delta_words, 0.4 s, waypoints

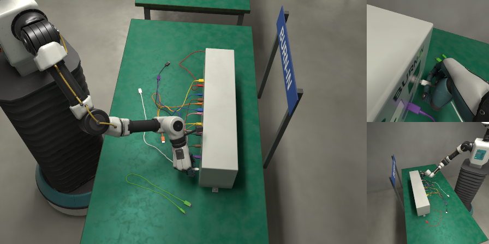R 86 1305 667, 43 90 -4, -8 0 -100, 2, tips 17 34 106, 18 57 109, 7 45 63, -10 43 55, -22 42 50. Base. Camera 1344, 3 82 57, 100 -3 0

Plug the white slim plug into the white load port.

R right 2 near 2 cw 2 close 2t499504496i502490494m500500500r500500500l500500500 B500500500
